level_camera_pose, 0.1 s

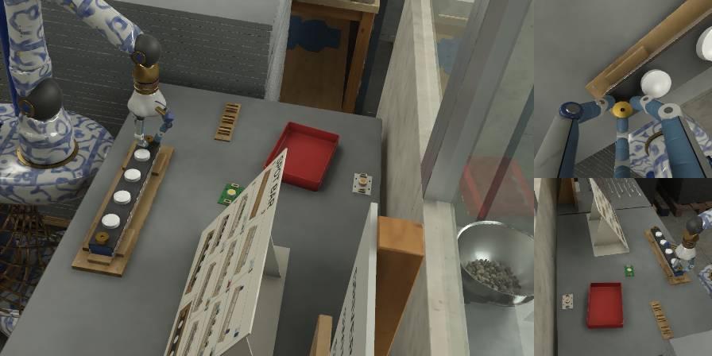R -204 1041 1329, 1 100 -1, -97 0 -23, 25, tips 0 -22 147, 16 10 147, -18 9 147. Base. Camera 1110, 6 65 76, 100 -10 0
R449760582501600499403500477025t500500500i500500500m500500500 B500500500

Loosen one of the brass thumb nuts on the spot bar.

R449760582501600500419500442007t500509497i492495495m509496496
